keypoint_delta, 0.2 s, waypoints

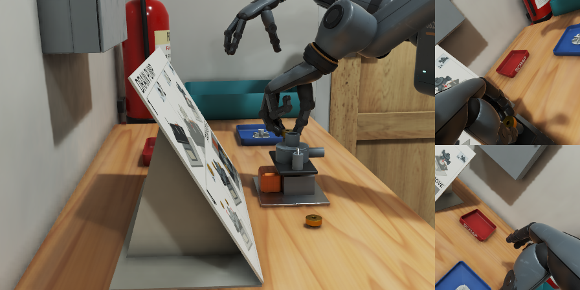R 89 108 1290, 0 100 0, -98 0 -19, 96, tips 17 -13 122, 29 106 123, 6 107 125, -18 107 121. L 131 232 955, 0 100 0, 92 0 -38, 17, tips 15 -29 123, 25 -62 124, 6 -63 124, -14 -43 56. Camera 341, 0 27 96, 100 2 0

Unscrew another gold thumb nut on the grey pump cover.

R499500500501501500501501500 L496499501486501509510501485t504482495i500505498m500506498r500500500
